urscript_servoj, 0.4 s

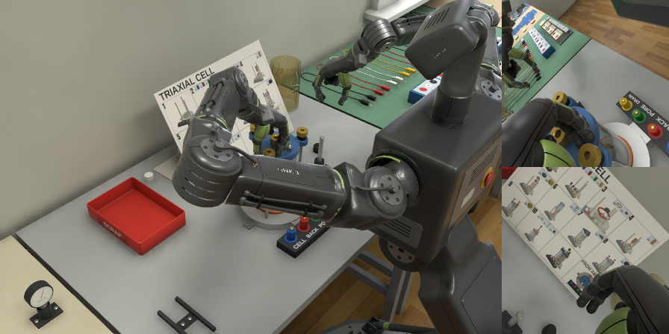R joints 115 64 -101 132 77 -69 55, 407 -190 201, -2 0 -100, 95 30 -2, 38, tips 15 20 125, 23 73 125, 6 74 125, -10 40 66, -22 39 60. L joints 130 54 -118 117 139 -61 -52, 349 140 228, 1 3 -100, 17 99 3, 31, tips 15 -24 125, 24 -70 125, 6 -70 125, -10 -40 66, -21 -39 59. Torso joints 365. Base. Camera -288 909 965, 53 -59 -62, -74 -67 1
servoj([2.0157, 1.1246, -1.7708, 2.3069, 1.3461, -1.1982, 0.9563]) # right
rq_move(154) # right
set_thumb([0.015, 0.020, 0.125]) # right
set_index([0.023, 0.073, 0.125]) # right
set_middle([0.006, 0.074, 0.125]) # right
set_ring([-0.010, 0.040, 0.066]) # right
set_little([-0.022, 0.039, 0.060]) # right
servoj([2.2612, 0.9450, -2.0552, 2.0369, 2.4259, -1.0687, -0.9018]) # left
rq_move(172) # left
set_thumb([0.015, -0.024, 0.125]) # left
set_index([0.024, -0.070, 0.125]) # left
set_middle([0.006, -0.070, 0.125]) # left
set_ring([-0.010, -0.040, 0.066]) # left
set_little([-0.021, -0.039, 0.059]) # left
set_torso([0.365])
set_base([0.000, 0.000, 0.0000])

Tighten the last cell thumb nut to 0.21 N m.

servoj([2.0130, 1.1239, -1.7729, 2.3058, 1.3428, -1.1963, 0.9562]) # right
rq_move(153) # right
set_little([-0.021, 0.039, 0.060]) # right
servoj([2.5620, 0.9822, -2.2900, 2.2990, 1.9822, -0.7732, 0.0913]) # left
rq_move(171) # left
set_ring([-0.010, -0.041, 0.065]) # left
set_little([-0.021, -0.039, 0.060]) # left
set_torso([0.366])
